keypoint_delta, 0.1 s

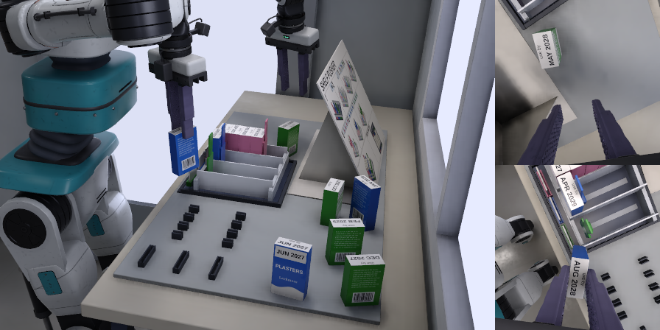R -114 470 1176, 8 99 7, 71 -1 -71, 23. L 144 468 1503, 14 97 20, -82 -1 57, 44. Base. Camera 632, 2 42 91, 100 -5 0

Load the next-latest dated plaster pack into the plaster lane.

R521502555491499497499499523 L499499500501501499501501499 B500500500
